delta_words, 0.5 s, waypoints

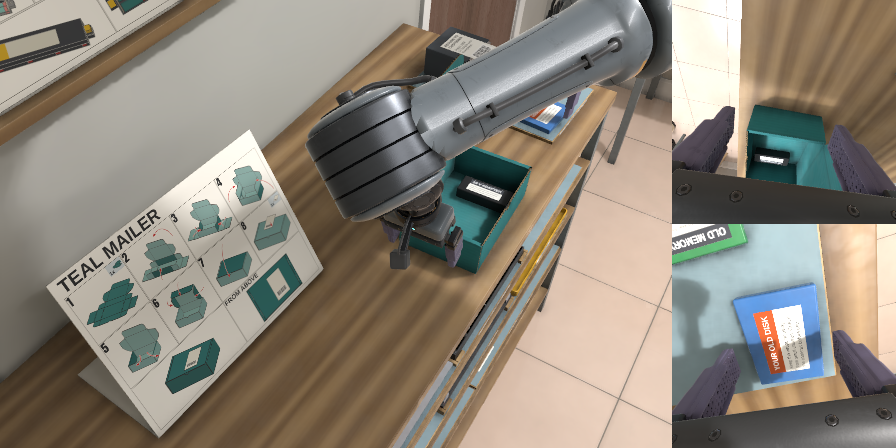R 468 972 1312, -4 100 -4, 78 0 -63, 93. L 133 840 764, 18 94 29, -86 0 51, 94. Base. Camera 1872, -1 72 69, 100 1 0

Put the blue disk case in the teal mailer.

R down 24 tipnear 2 tipleft 2 close 40 L right 0 tipaway 0 B500500500
